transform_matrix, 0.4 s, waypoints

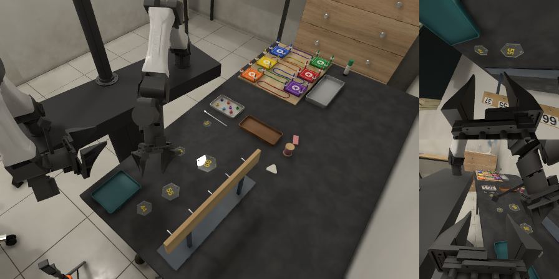R 276 -176 924, 6 97 -22, 100 -5 4, 75. L 445 -105 859, 56 -40 -72, 26 92 -30, 62. Camera 891 -282 1547, -48 43 -76, 65 76 2
right matrix: -0.031 0.998 0.059 0.276 0.222 -0.051 0.974 -0.176 0.975 0.043 -0.220 0.924; gripper: 0.075
left matrix: -0.785 0.255 0.564 0.445 0.013 0.918 -0.397 -0.105 -0.619 -0.305 -0.724 0.859; gripper: 0.062

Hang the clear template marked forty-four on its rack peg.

left matrix: -0.639 0.492 0.591 0.474 0.350 0.870 -0.347 -0.165 -0.685 -0.015 -0.728 0.819
